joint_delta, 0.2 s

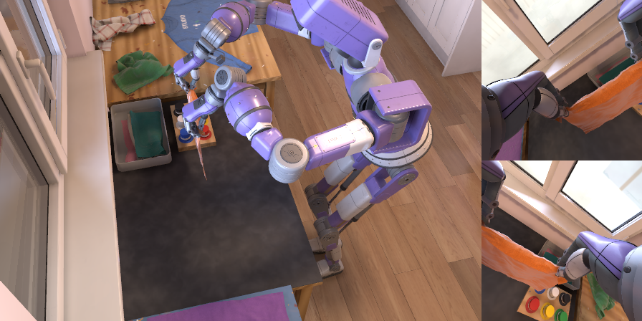R joints 107 52 -70 107 61 -84 53, 561 -198 295, 0 0 -100, 100 -1 0, 0, tips 14 38 124, 21 49 125, 4 46 125, -13 47 121. L joints 111 18 -76 95 53 -92 71, 564 -18 295, 1 0 -100, -100 1 -1, 0, tips 14 -36 126, 22 -49 125, 4 -46 125, -13 -47 121. Torso joints 455. Base. Camera 650 995 1392, -13 -61 -78, -98 22 -1

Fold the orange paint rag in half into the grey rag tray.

R500500500501500499501500t507543474i497473485m502488493r500501500 L500501500502500500500500t508451471i495527485m502512493r500500500 B523468500
